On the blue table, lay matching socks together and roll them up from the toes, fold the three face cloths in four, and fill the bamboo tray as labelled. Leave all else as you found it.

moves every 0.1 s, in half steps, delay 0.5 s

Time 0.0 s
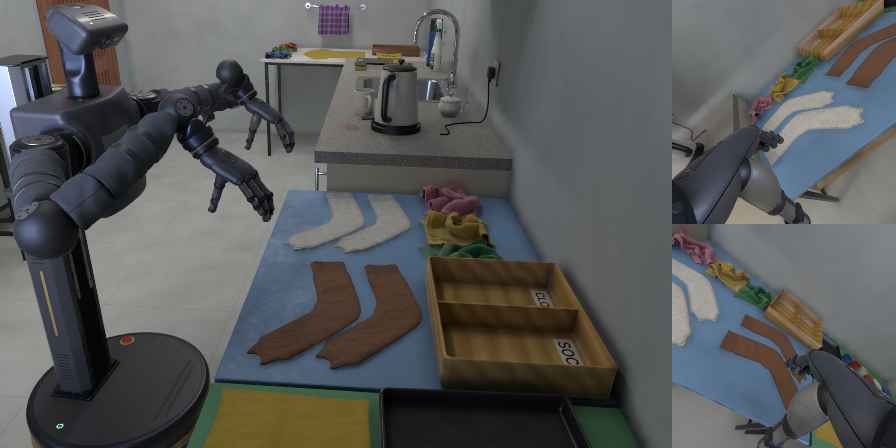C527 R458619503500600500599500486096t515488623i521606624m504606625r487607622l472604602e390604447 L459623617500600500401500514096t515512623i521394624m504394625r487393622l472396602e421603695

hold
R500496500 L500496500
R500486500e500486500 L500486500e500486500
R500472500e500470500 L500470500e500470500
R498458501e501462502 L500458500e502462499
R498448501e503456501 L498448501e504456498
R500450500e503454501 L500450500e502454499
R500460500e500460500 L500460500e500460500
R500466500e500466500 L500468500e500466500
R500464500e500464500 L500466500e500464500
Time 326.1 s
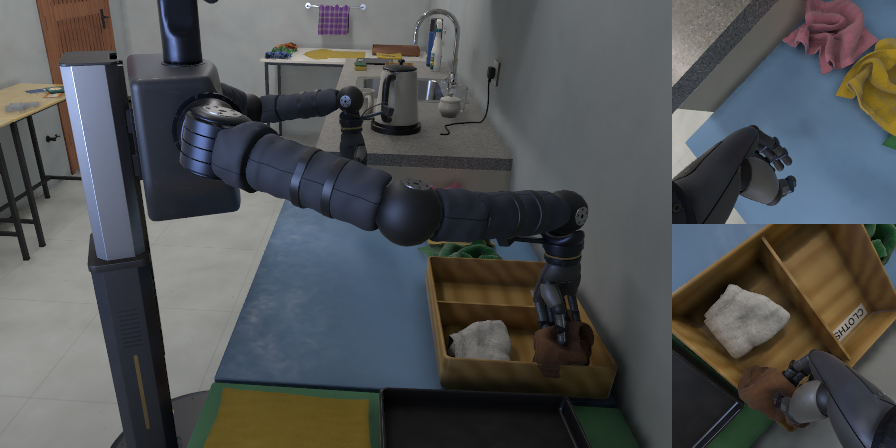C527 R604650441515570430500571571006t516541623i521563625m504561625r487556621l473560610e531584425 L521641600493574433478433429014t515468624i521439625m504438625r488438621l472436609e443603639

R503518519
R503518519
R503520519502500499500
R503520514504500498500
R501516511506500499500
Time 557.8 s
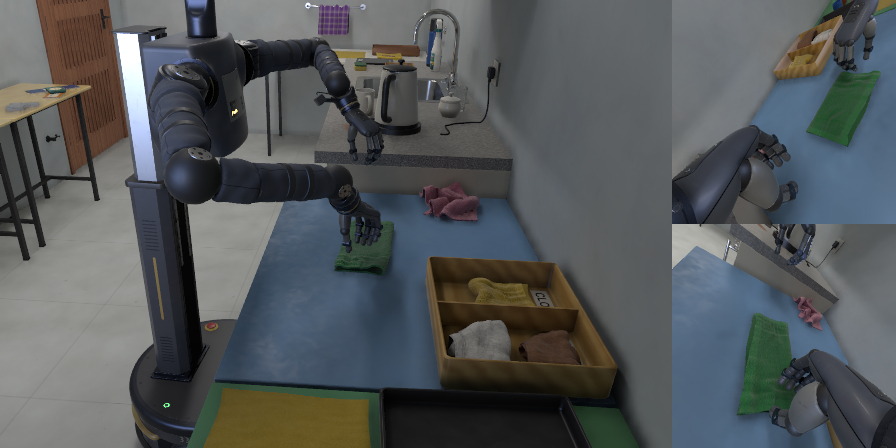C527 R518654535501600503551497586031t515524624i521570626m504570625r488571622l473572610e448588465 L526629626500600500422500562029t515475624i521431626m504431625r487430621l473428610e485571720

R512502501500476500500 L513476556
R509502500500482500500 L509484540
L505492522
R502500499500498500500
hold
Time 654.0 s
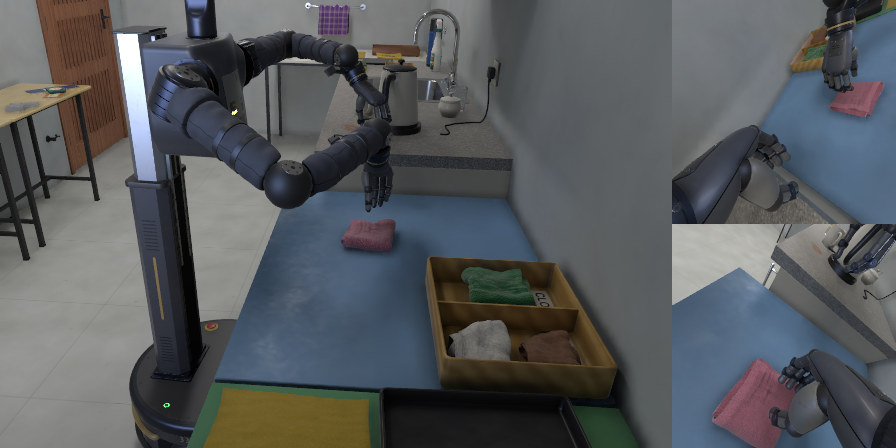C527 R528647574499599488515512598034t515522624i521571625m504571625r487572622l473574609e480604494 L532617651500600500422501562030t515476624i521431625m504430625r487430621l472429610e464568731

R496544475523500497500
R498546487513502498500e476518497
R498548496e490512503
R498540501500500500500
R498530501
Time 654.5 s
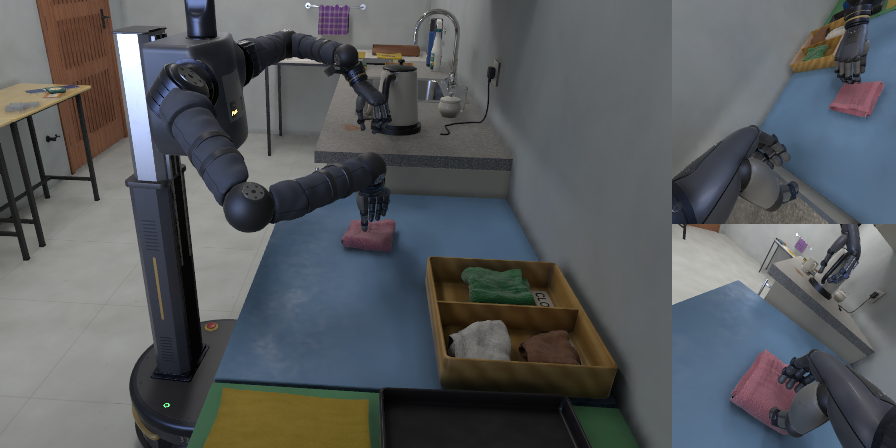C527 R526656562502599513516486598034t515522624i521571625m504571625r487572622l473574609e462611483 L531617651500600500422501562030t515476624i521431625m504430625r487430621l472429610e464568731

R500516500
hold
hold
Ri499500501
hold
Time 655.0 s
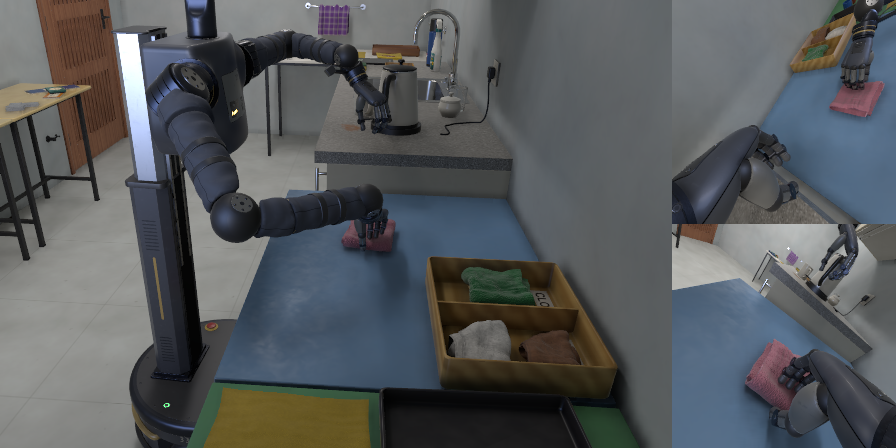C527 R525667561503598519517480597034t515522624i521571625m504571625r487572622l473574609e459615483 L532617652500600500422501562030t515476624i521431625m504430625r487430621l472429610e464568731

R500504500
Rm500501501
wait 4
R499504498500500500500t501502500i500497499m500499500r500493500l500493500
R499506498504500500500t501509499i500494499m500498500
R499506498506500499500t500505500i500495500m500495500r500495500l500495500
R499504498506500499500t500504500m500495500
R500504496507500501500t500503500i500497500m500498500r500496500l500497500
R500506496509500500500t501512497i500492498m500496499r500495500l500496500
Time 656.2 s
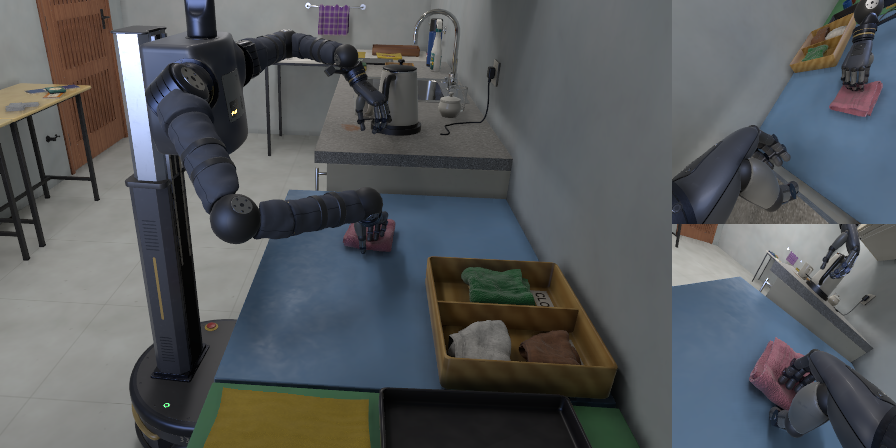C527 R525667561504598521517479596032t515523624i521570625m504571625r487569622l473571609e458616483 L531617651501600500422501562030t515476624i521431625m504430625r487430621l472429610e464568731

R498506496508500498500t502520494i500488497m500494498l500496500
R498504496508500498500t502518493i500488496m500494498r500497500l500497500
R498506496506500499500t501513495m500495498r500497500l500498500
R499506498504500500500i500491497m500495499l500498500
R499504498503500501500t500509497
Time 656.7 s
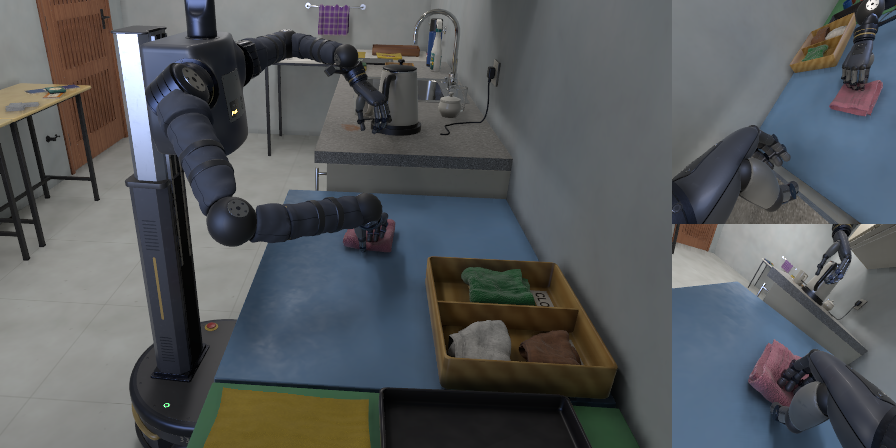C527 R526668561505596529516471594017t516534623i521565625m504566625r487563622l473565609e456618484 L531617652501600500422501562030t515476624i521431625m504430625r487430621l472429610e464568731

R499506498
Rt500510497m501495499r500498499l500499500
Ri499490498
Rl500499500
Rt500510496i499489497m500495499r500498500l500499500
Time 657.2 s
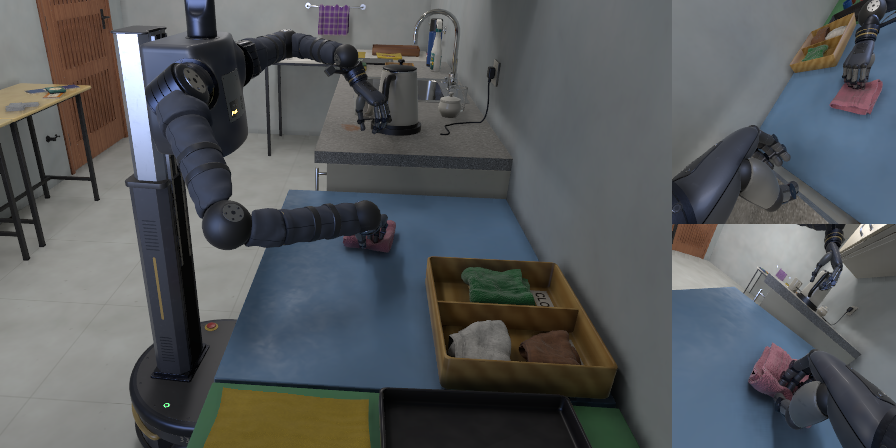C527 R525668561506594533516466593007t517540621i521562624m504563624r487561622l473562609e454619484 L531617652501600500422501562030t515476624i521431625m504430625r487430621l472429610e464568731

Rt500511496m500494499r500497500l500498500
hold
Rt500512495i500489496
Rm500494498
R499506498
R500494500
R501486502
R501472506496500502500
R500452509495500503500t500513495i499489496r500499500l500499500
R501438511494500501500
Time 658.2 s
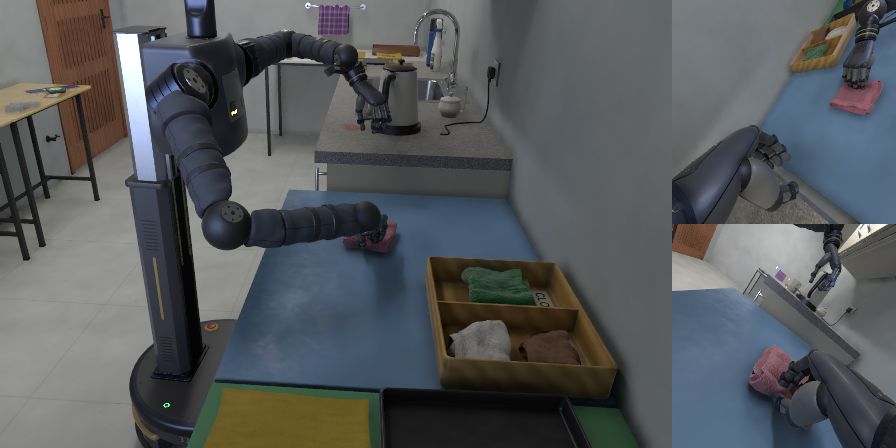C527 R525667561506594534516466593006t518541622i521561625m504562625r487558622l473559609e454619484 L531617652501600500422501562030t515476624i521431625m504430625r487430621l472429610e464568731

R504436512494504501500
R507436510494506501500i500488496m501495498r500499500
R509436509494508501500
R511438508495508503500
R513442507495508503500e524466494
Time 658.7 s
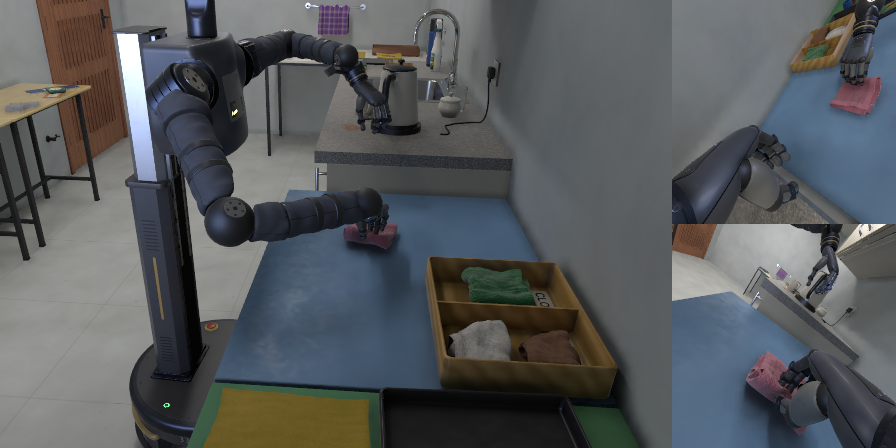C527 R526656563505595530517470594005t517540622i520561625m503561625r487557622l473558609e457615482 L532617651500600500422500562030t515476624i521431625m504430625r487430621l472429610e464568731

R516444501496514500500e519466493
R519444493496524502500
R521446485498530501500
R525448478498532501500
R529450474498534501500
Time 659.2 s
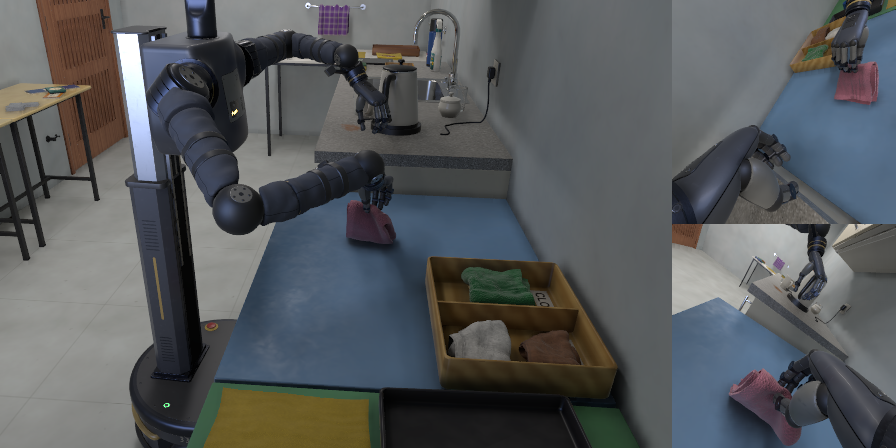C527 R529639565506597524525476594006t517540622i521561625m504561625r487556622l473558609e462607480 L532617651500600500422500562030t515476624i521431625m504430625r487430621l472429610e464568731

R534454469498534501500
R536460468498532501500
R536468468500532500500
R536472468499532498500
R536474466500530496500
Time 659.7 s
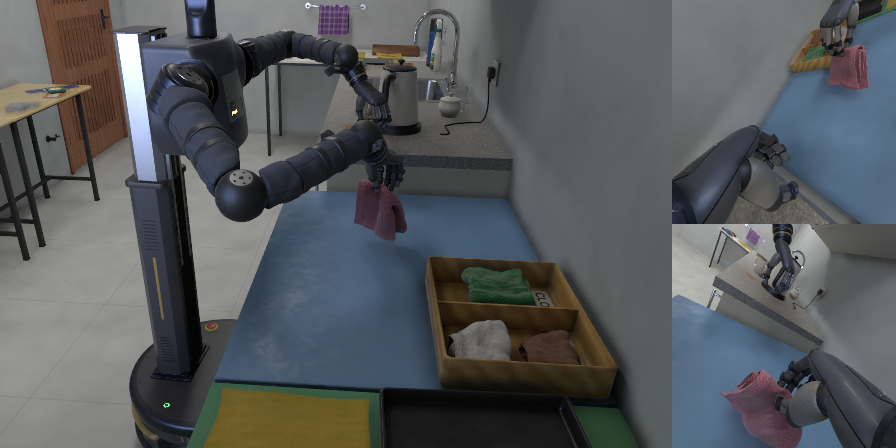C527 R536625559511598519551478583006t517540622i521560625m504561625r487556622l473558609e463600477 L532617651500600500422500562030t515476624i521431625m504430625r487430621l472429610e464568731

R539476462502528495500
R541478461504528495500
R542480458504530495500
R543482458502530495500
R545484457502528495500
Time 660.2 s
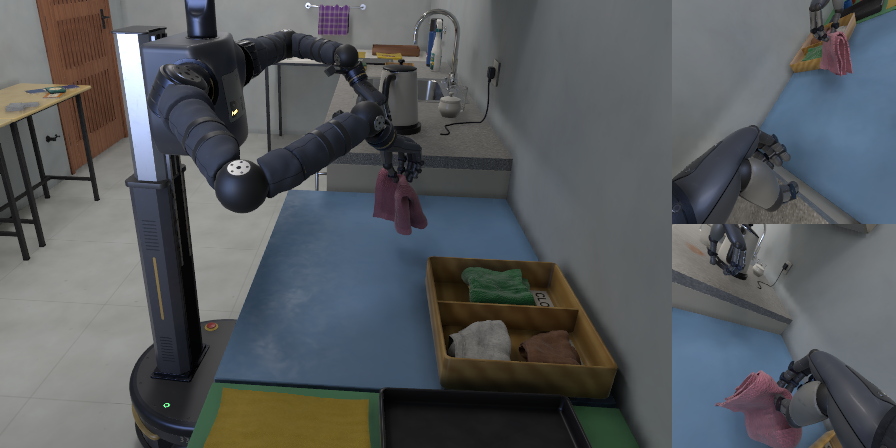C527 R545618551516598515571478567006t516540622i521560625m504561625r487556622l473558609e464595475 L532617651500600500422500562030t515476624i521431625m504430625r487430621l472429610e464568731

R545486457502528495500
R543490458502528495500
R542494458502528495500
R542498458502526495500t502514495
R541500457501526493500
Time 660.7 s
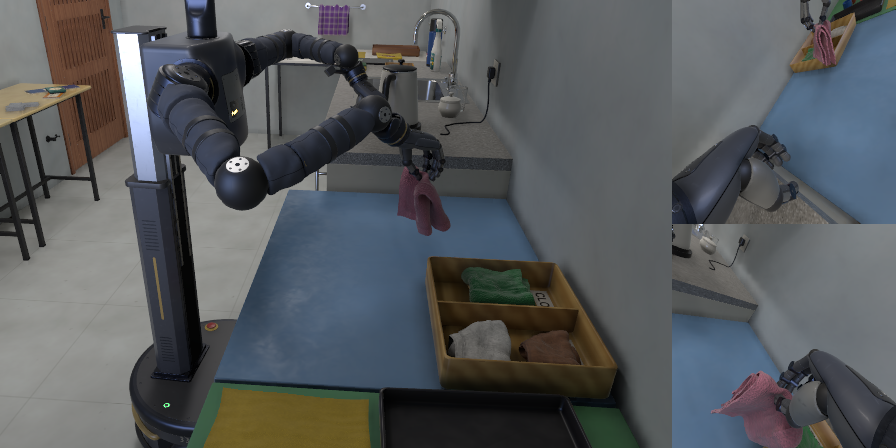C527 R558612540524596513585473544006t515540622i521560625m504561625r487556622l473558609e464594475 L532617651500600500422501562030t515476624i521431625m504430625r487430621l472429610e464568731

R539500453500524491500m500494498
R539498453501524493500l500499500e507500505
R541498452501524493500r500499500e513496507
R541498452498524492500t502515494
R542500454498524492500
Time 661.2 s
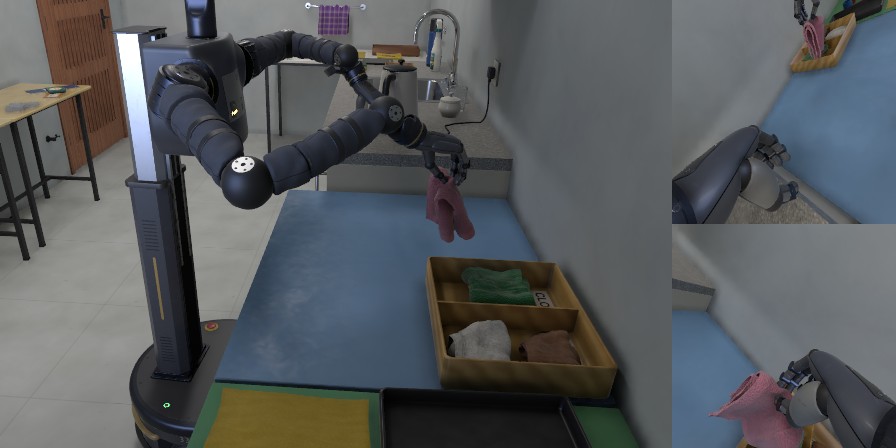C527 R570611528532595507592468521006t515540622i521560625m504561625r487556622l473558609e467595477 L532617651500600500422501562030t515476624i521431625m504430625r487430621l472429610e464568731

R543498456501524493500
R543500460501524493500
R545500466501524493500
R546502472498522492500
R548506475497518490500
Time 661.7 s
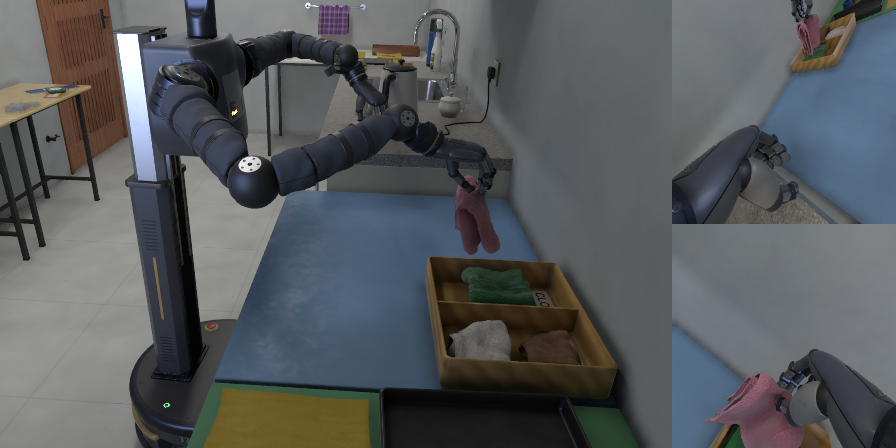C527 R581610514539592500592461500005t514540622i521560625m504561625r487555622l473557609e470595480 L532617651500600500422500562030t515476624i521431625m504430625r487430621l472429610e464568731

R550514479497516490500
R551522481497516490500
R546526485497514490500
R536522491498512492500
R522514495
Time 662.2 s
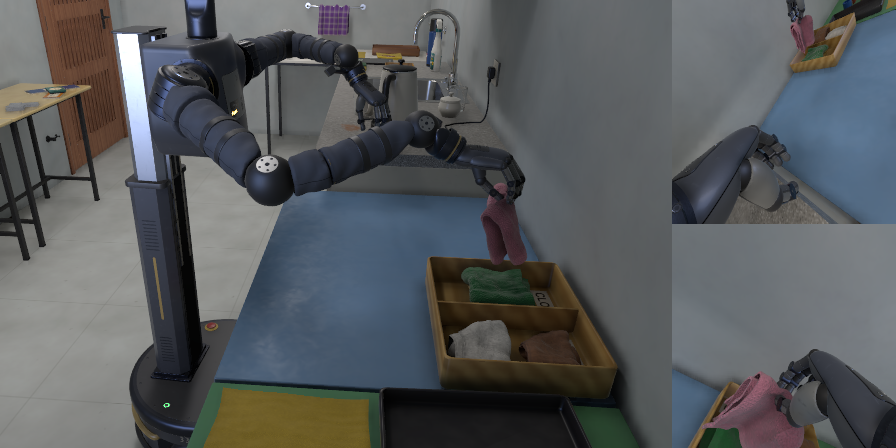C527 R596611504545589491587454480005t514540622i521560625m504561625r487555622l473557609e477597487 L532617652501600500422501562030t515476624i521431625m504430625r487430621l472429610e464568731

hold
hold
R498500501
hold
hold
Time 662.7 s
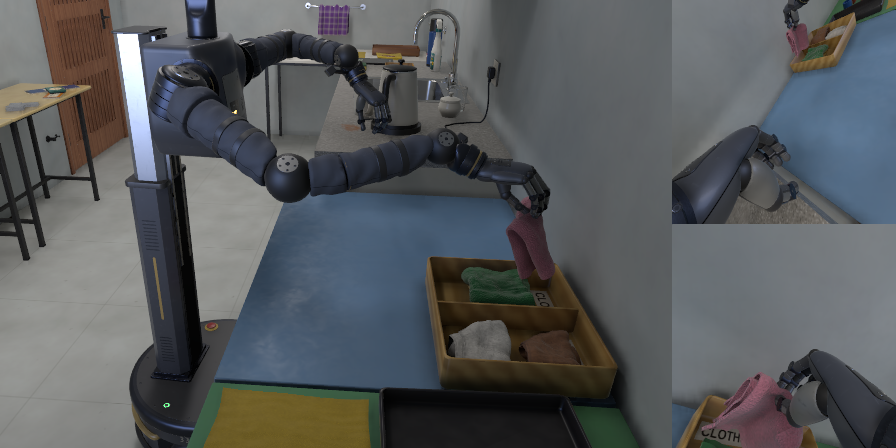C527 R606617501548586485582449473005t514540622i521560625m504561625r487555622l473557609e484599496 L532617652500600500422500562030t515476624i521431625m504430625r487430621l472429610e464568731

hold
R500500500500502500500
hold
hold
hold
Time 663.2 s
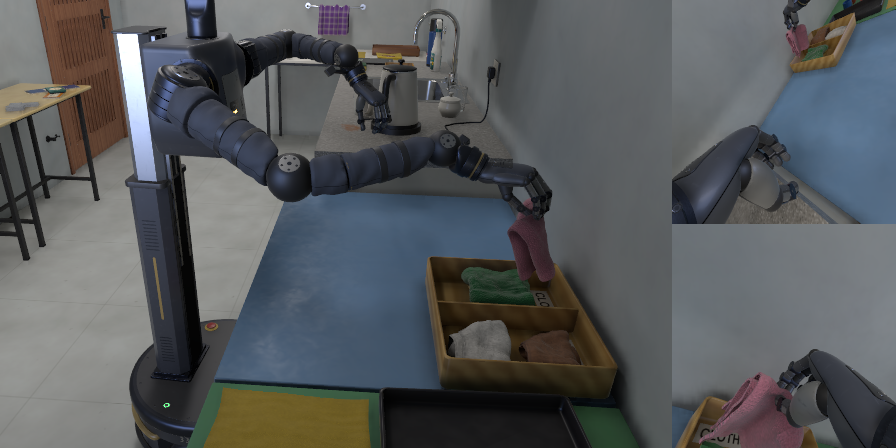C527 R606617501549586485582449473005t514540622i521560625m504561625r487555622l473557609e484599496 L532617651500600500422500562030t515476624i521431625m504430625r487430621l472429610e464568731

hold
hold
hold
hold
hold
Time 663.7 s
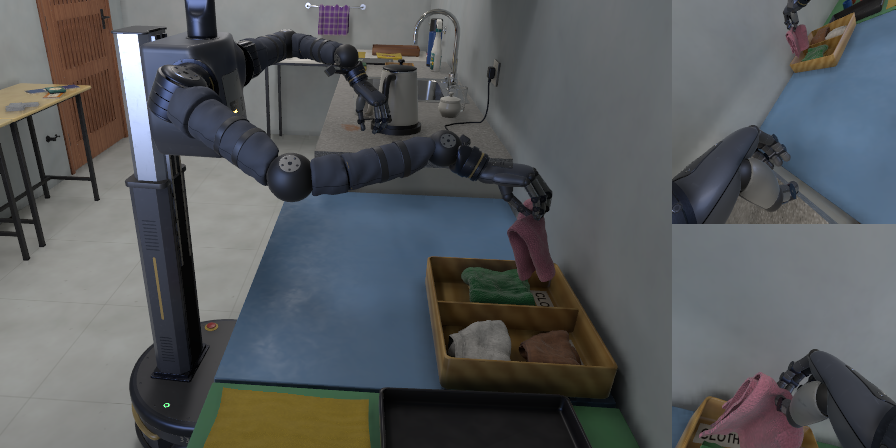C527 R606617501548586484581449472005t514540622i521560625m504561625r487555622l473557609e484599497 L532617651500600500422500562030t515476624i521431625m504430625r487430621l472429610e464568731

hold
hold
hold
hold
R499506498499500498500
R497514495
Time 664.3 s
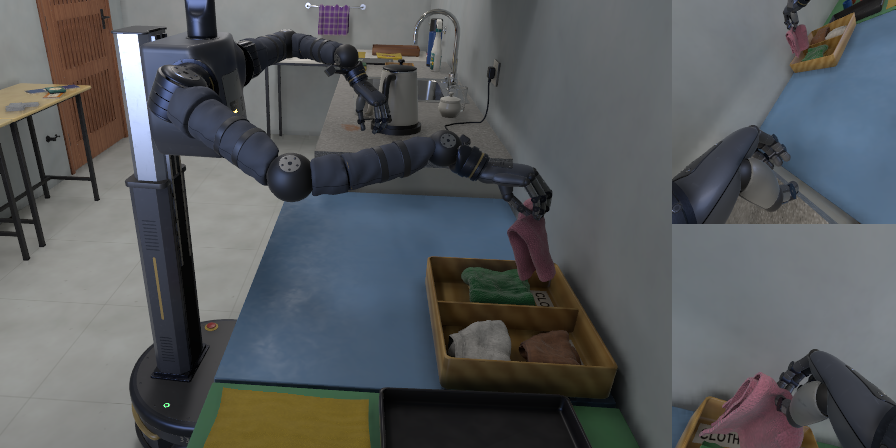C527 R606617501548586484581449472005t514540622i521560625m504561625r487555622l473557609e484599497 L532617651500600500422500562030t515476624i521431625m504430625r487430621l472429610e464568731

R495522494498500496500
R494524492
R492524493498502496500
R489522492497502495500e488510490
R486520494497500495500e482512487
R480520492498500496500
R475516495498500496500
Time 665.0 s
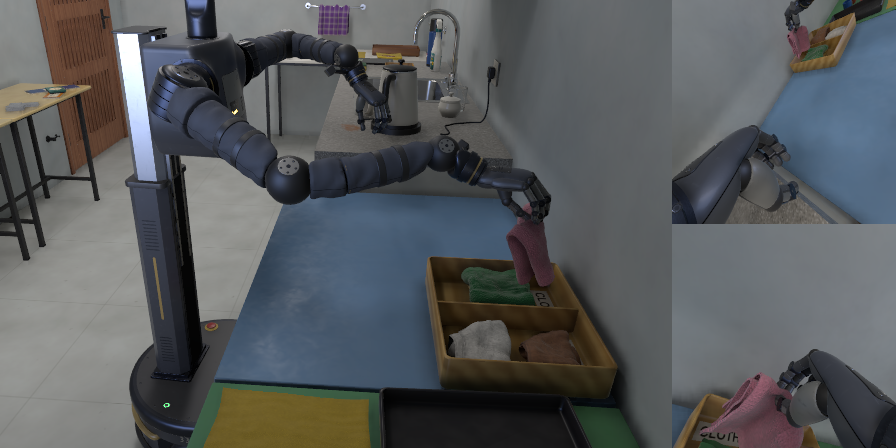C527 R605621500550585483581447473005t514540622i521560625m504561625r487555622l473557609e482602496 L532617651500600500422500562030t515476624i521431625m504430625r487430621l472429610e464568731

R474514498498498496500
R475514499499496498500
R473514500499494498500
R474514502500494500500
R476514501501494502500
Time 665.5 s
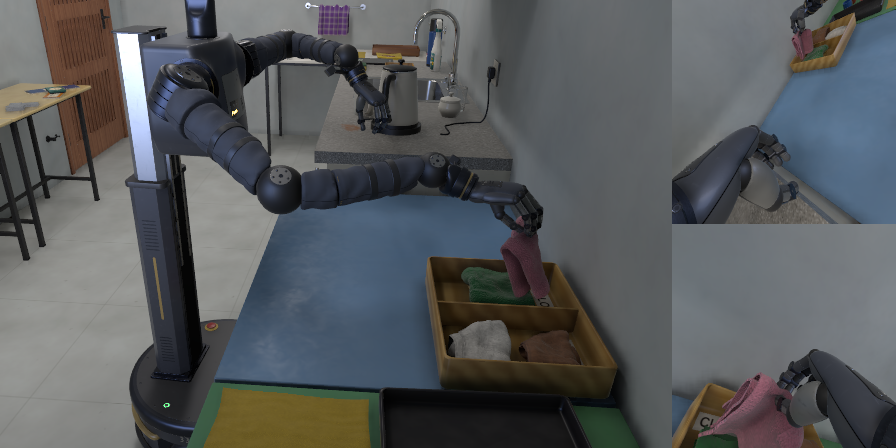C527 R601626498553583482578444473005t514540622i521560625m504561625r487555622l473557609e477606493 L532617651500600500422500562030t515476624i521431625m504430625r487430621l472429610e464568731

R477516503502492504500
R479518502503492505500
R479518502501492506500
R480518501501492506500
R481520503502492508500
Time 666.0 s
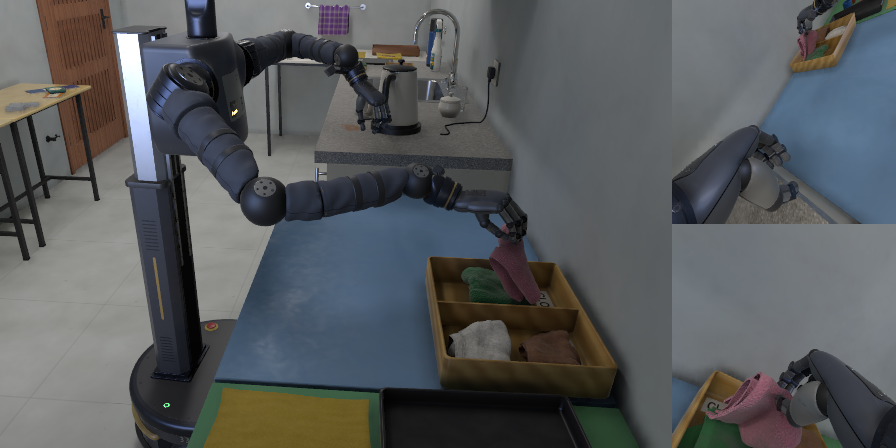C527 R593630498555582484579443478005t514540622i521560625m504561625r487555622l473557609e470609488 L532617651500600500422500562030t515476624i521431625m504430625r487430621l472429610e464568731

R481522503502492508500
R483520502502492508500
R485522501503492510500i499489497
R486522503503494510500
R486524503501494511500m500494498
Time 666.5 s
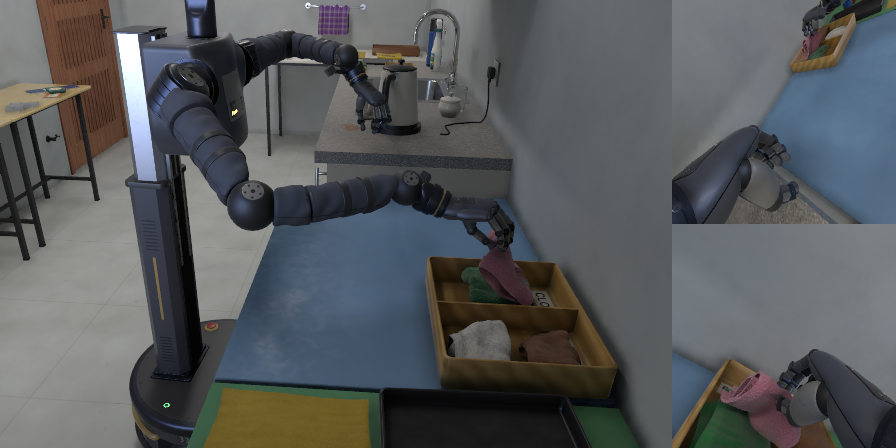C527 R588635499552585489583447482005t514540622i521560625m504561625r487555622l473557609e466609483 L532617651500600500422500562030t515476624i521431625m504430625r487430621l472429610e464568731

R486524503501494511500i499488496r500499500l500499500
R487522502501494511500t502516494m500494498e498488492
R490524503501496511500e502488495
R490524503501496511500
R492520502502496508500m501494498
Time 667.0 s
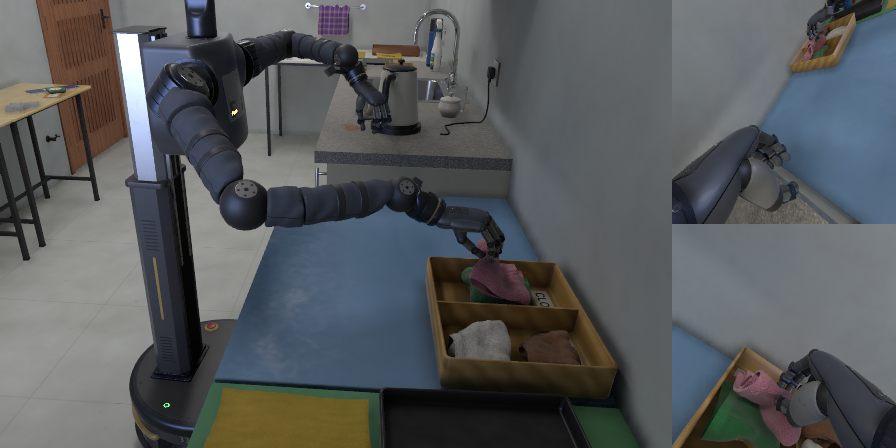C527 R583642500544590494589456488005t515539623i521559625m504560625r487555622l473557609e464607481 L532617651500600500422500562030t515476624i521431625m504430625r487430621l472429610e464568731

R494514501501498506500t503517493r500499500
Rl500499500
hold
hold
R501506502
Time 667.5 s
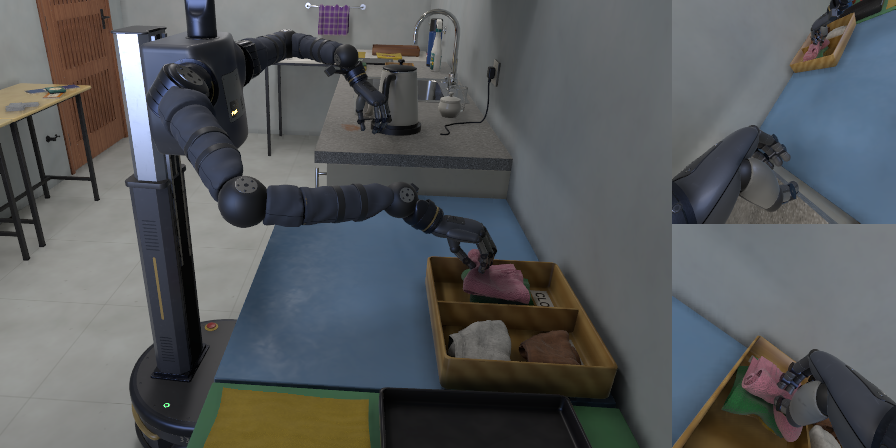C527 R580648501536593496593464491005t515539623i521559625m504559625r487554622l473556609e464605480 L532617651500600500422500562030t515476624i521431625m504430625r487430621l472429610e464568731

R501512502501498502500
R501514502i500488496
R501512502501500502500
R499514503502500504500t502518493
R498514501m500494498
R500512500499500503500
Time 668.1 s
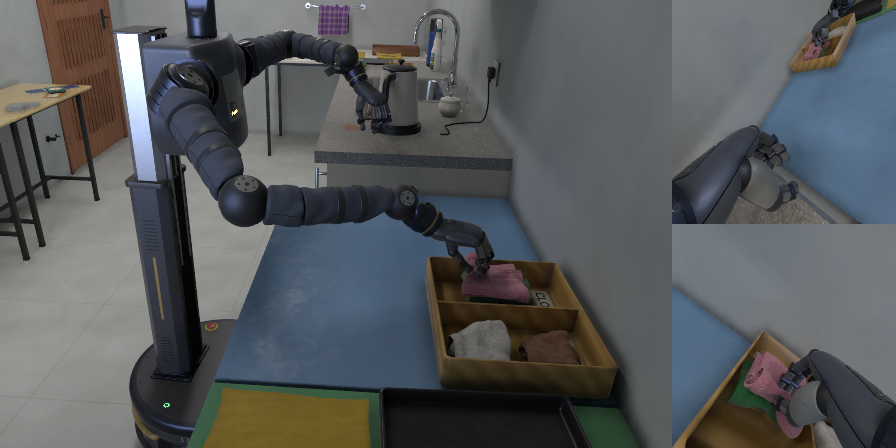C527 R580651501534594497594466492005t515539623i521559625m504559625r487553622l473555609e464605480 L532617651500600500422501562030t515476624i521431625m504430625r487430621l472429610e464568731

R500514500499500503500
R501508502
hold
hold
hold
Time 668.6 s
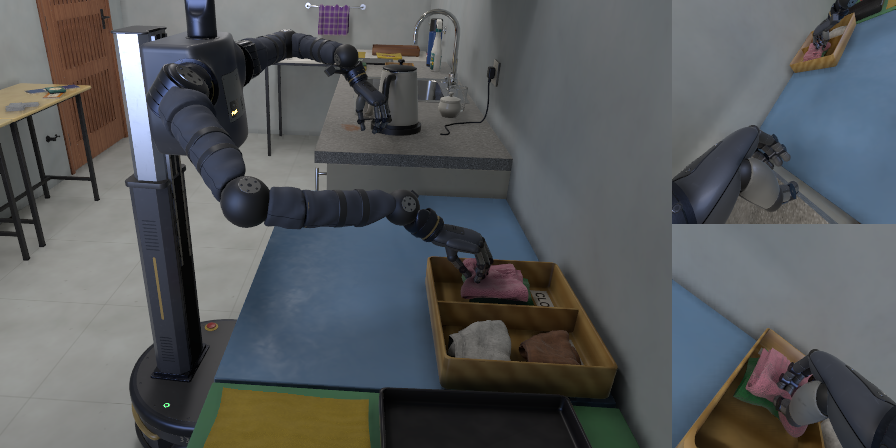C527 R579654502532595498594468492005t515539623i522558625m504558625r487553622l473555609e465606481 L532617651500600500422501562030t515476624i521431625m504430625r487430621l472429610e464568731

R497502499501500506500t502517494i499489496
R496502500501500511500t501508497i499494498m500498499r500503500l499503500
R496500500501500511500t500498500i499500499m500501500r500507500l500507500
R494502501501500511500t500494501i500504500m500504500r500509500l499509500
R496500500501500511500t500492501i500506500m500506500r500509500l500508500
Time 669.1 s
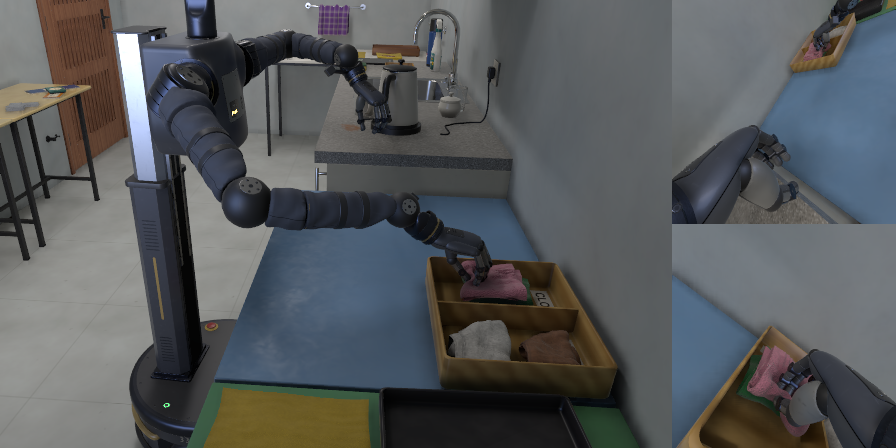C527 R579655502531595497595469493005t515538623i522558625m504558625r487553622l473555609e465606481 L531617651501600500422501562030t515476624i521431625m504430625r487430621l472429610e464568731

R494500501501500511500t500493500l500505500
R494500501501500511500t500492500i500508500m500508500r500506500l500506500
R496498500501500511500t500497500l500504500
R496498502501500511500t500495500i500509500m500509500r500506500l500506500
R496500500501500511500i500508500m500508500l500505500
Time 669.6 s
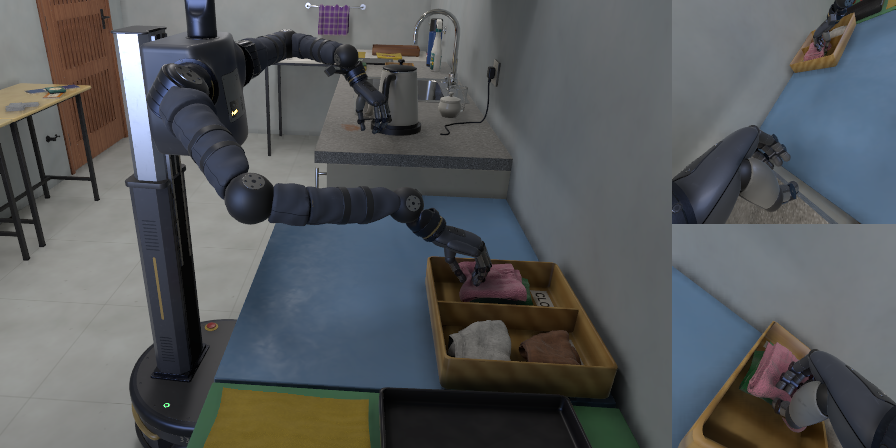C527 R578656502521598498598479492016t515531624i521563625m504563625r487563622l472565609e467604481 L531617651500600500422501562030t515476624i521431625m504430625r487430621l472429610e464568731

R496498500501500511500t500494500i500510500m500510500r500506500l500506500
R496498500503500510500
R497500499501500506500
Ri500501500m500502501
R500500500m500500501
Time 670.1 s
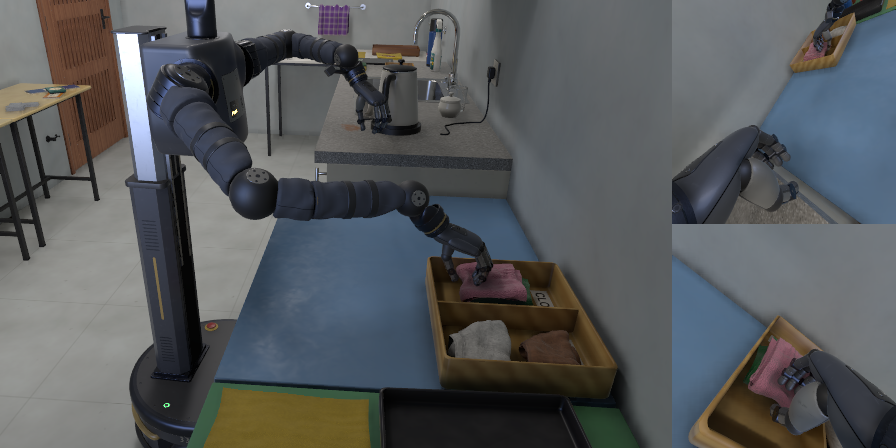C527 R576655502512599499599488492033t515525624i521572625m504572625r487570622l472572609e469602482 L532617651501600500422501562030t515476624i521431625m504430625r487430621l472429610e464568731

Ri500498500m500499501
R500498500i500498500m500498501
R500490500i500497500m500498500
R500480500i500497500m500498500
R500468500i500497500m500498500e503480492
R500458500m500498500
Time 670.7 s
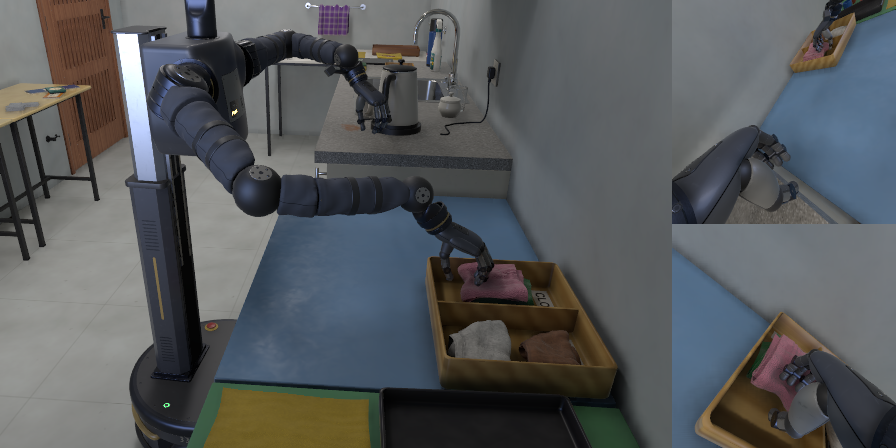C527 R575655502507600500599493492042t515520624i521577625m504577625r487574622l472575609e470601482 L532617651500600500422501562030t515476624i521431625m504430625r487430621l472429610e464568731

R500456500
R500458500
R498462501501498502500
R496466505500496500500
R490468512500494500500
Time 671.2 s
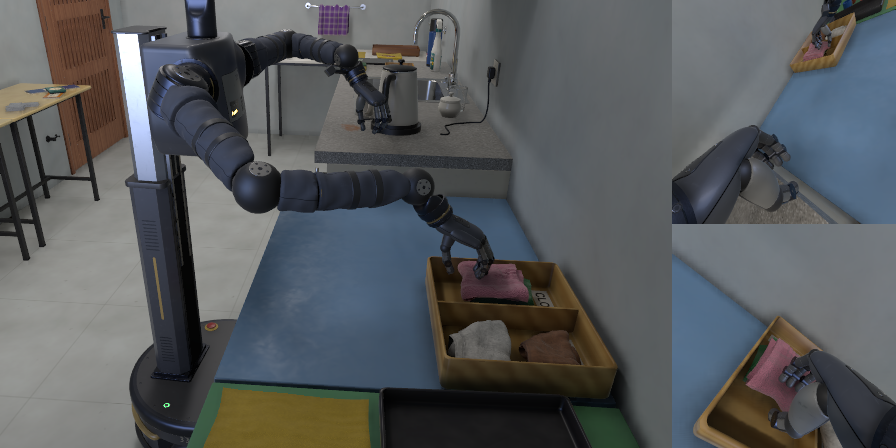C527 R575647502507600500599493492039t515520624i521574625m504574626r487574622l472575609e470597481 L532617651500600500422500562030t515476624i521431625m504430625r487430621l472429610e464568731

R485468519500494500500
R479470524500494500500
R474472529500494500500
R472474532500494500500
R470478538500494500500
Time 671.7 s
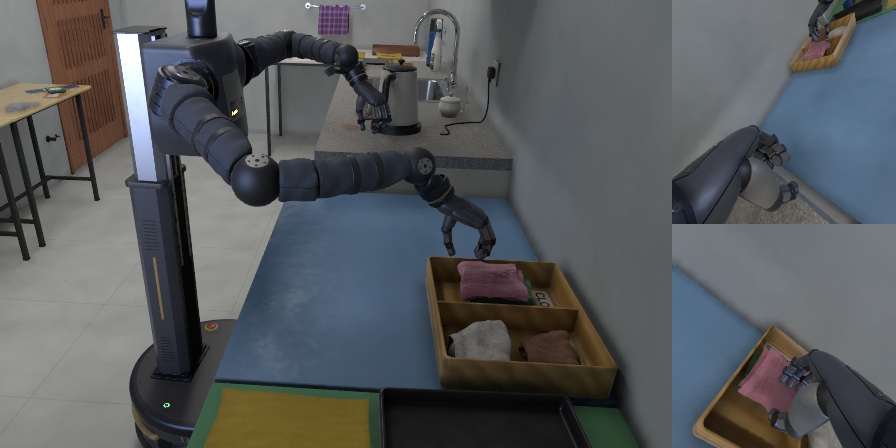C527 R574638504507600500600493495038t515520624i521573625m504574626r487574622l472575609e470594479 L532617651500600500422500562030t515476624i521431625m504430625r487430621l472429610e464568731

R473484532501494502500
R479490524501496502500
R489494514
hold
R500500500
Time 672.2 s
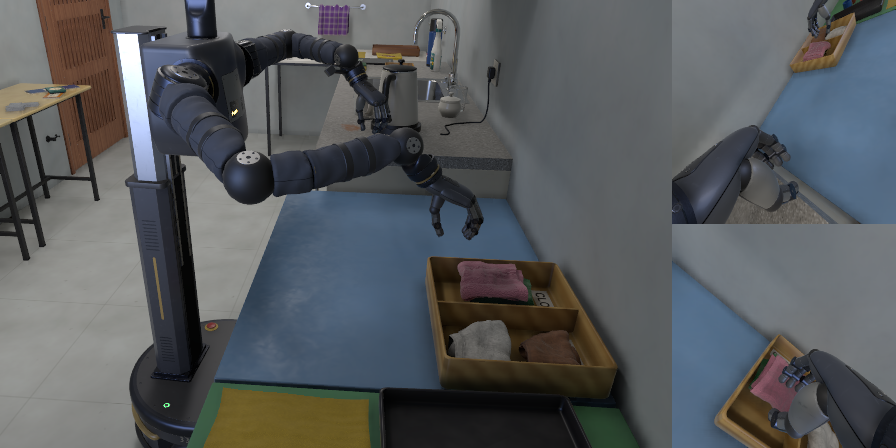C527 R567631512507600500600493500038t515520624i521573625m504574626r487574622l472575609e467592476 L532617651500600500422500562030t515476624i521431625m504430625r487430621l472429610e464568731

hold
R497500499t500496500i500504500m500503500r501504500l500504500 Lt500504500i500496500m500497500r500497500l500496500
R489494497500504500500t500489500i500511500m500511500r501511500l501509500 Lt500512500i500488500m500488500r500488500l500488500
R476486492500508500500m500510500r500510500 Lt500520500i500480500m500481500r500482500l501483500
R461480486499514498500 Lt500521500i500479500m500480500r500482501l501482498
R450474481499520498500l499504500 Lm500486500r500486500
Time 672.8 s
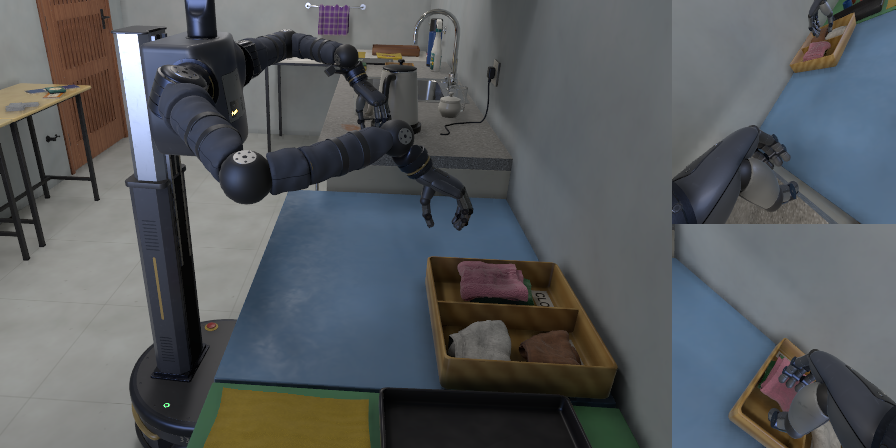C527 R564630515507600500600493502038t515520624i521573625m504574626r487574622l472576609e466591476 L532617651500600500422500562030t515476624i521431625m504430625r487430621l472429610e464568731

R443472477500522500500l499503500e462480474 Ll500493498
R443474477500520500500e460476474
R445476476500520500500 Lt500501500
R444478475500522500500t500497500i500503500m500503500r500503500l500502500
R444482475499522498500t500490500i500510500m500510500r500510500l500509498
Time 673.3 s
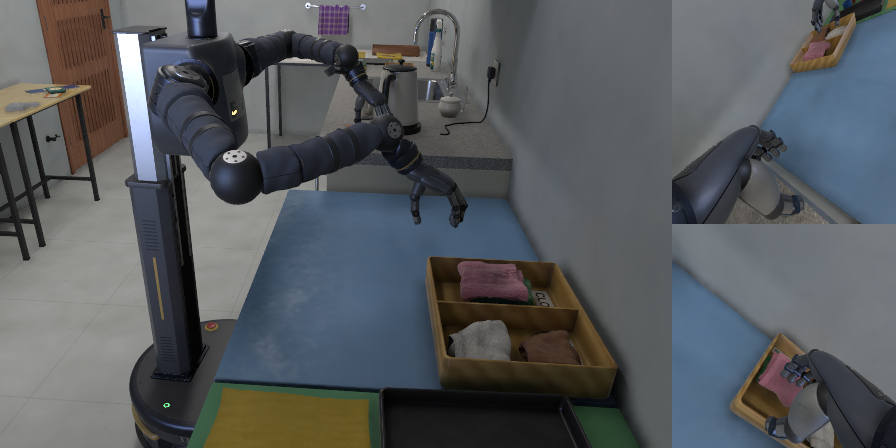C527 R556625512508600499599492492059t515510624i521584625m504584626r487584622l473585609e460590471 L532617651500600500422500562075t515498625i521407625m504408625r487409622l473408608e464568731

R445484472499520498500 Ll500501501
R445484472499520498500
R445486472496520497500i500502500 Ll499500500
R446488469495520496500 Ll500499500
R445488467497522495500
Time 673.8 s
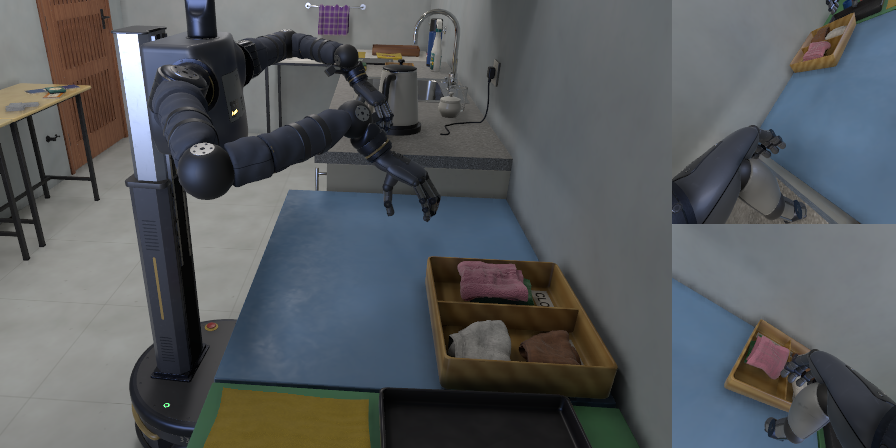C527 R541619505509600497595491472067t515506624i521588625m504588626r487588622l472591609e449585465 L532617651500600500422500562080t515501624i521406625m504406625r487406622l473404606e464568731

R444490466497522495500
R446490465495520496500
R446492465495520496500
R448494464497520495500
R457496468498518496500
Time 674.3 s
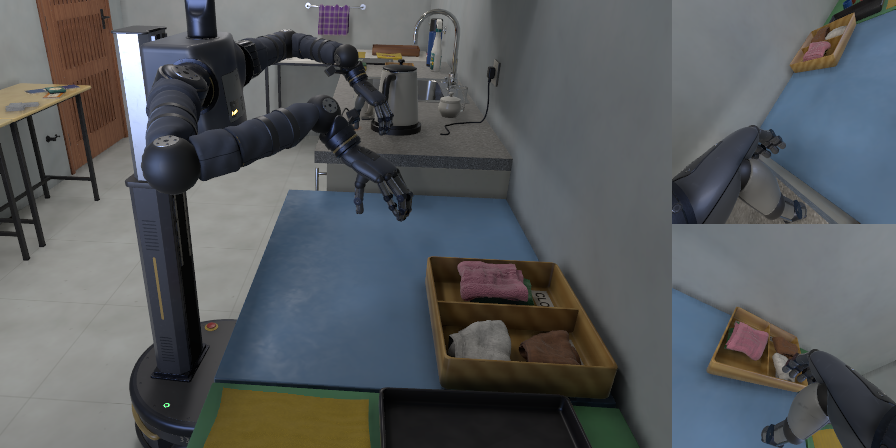C527 R526615497512599493588486454080t515499624i521594625m504594626r487594622l473594607e435580461 L532617651500600500422500562080t515501624i521406625m504406625r487406622l472404607e464568731

R469498478498512496500
R485500488499506498500
hold
R500500500
hold
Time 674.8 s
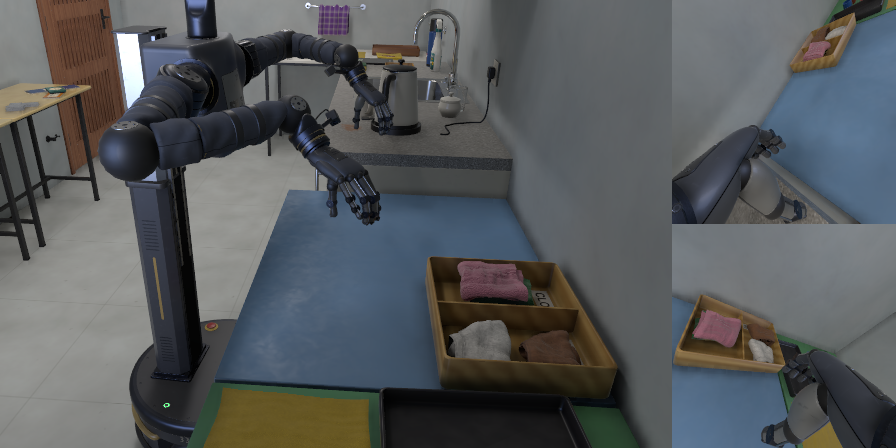C527 R511613486516598487576480438080t515499624i521594625m504594626r487594622l473594607e421574459 L531617651500600500422501562080t515501624i521406625m504406625r487406622l472404607e464568731

hold
hold
hold
hold
hold
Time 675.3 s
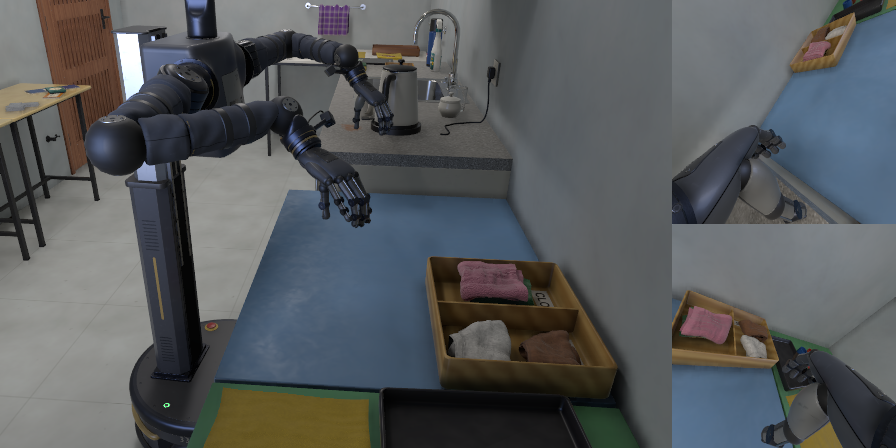C527 R510613485516598487575479437080t515499624i521594625m504594626r487594622l473594607e418573459 L532617651500600500422500562080t515501624i521406625m504406625r487406622l472404607e464568731

hold
hold
hold
hold
hold
